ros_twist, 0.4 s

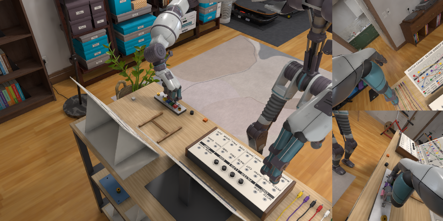R 595 -278 40, 1 -6 -100, -12 99 -6, 3, tips 24 41 133, 27 73 135, 9 55 78. L 771 487 483, 0 0 -100, -100 0 0, 119, tips 22 14 152, 30 -130 154, 6 -130 154. Base. Camera 1186 668 936, -38 -65 -66, -86 52 -1

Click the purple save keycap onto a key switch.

right_twist: {linear: {x: 0.000, y: 0.000, z: -0.014}, angular: {x: -0.04, y: 0.00, z: 0.00}}
right_gripper: {position: 0.000}
right_thumb: {thumb_x: 0.000, thumb_y: 0.000, thumb_z: 0.000}
right_index: {index_x: 0.000, index_y: 0.000, index_z: 0.000}
right_middle: {middle_x: 0.000, middle_y: 0.000, middle_z: 0.000}
left_twist: {linear: {x: 0.000, y: 0.000, z: 0.000}, angular: {x: 0.00, y: 0.00, z: 0.00}}
left_gripper: {position: 0.119}
left_thumb: {thumb_x: 0.000, thumb_y: 0.000, thumb_z: 0.000}
left_index: {index_x: 0.000, index_y: 0.000, index_z: 0.000}
left_middle: {middle_x: 0.000, middle_y: 0.000, middle_z: 0.000}
cmd_vel: {linear: {x: 0.000, y: 0.000}, angular: {z: 0.000}}
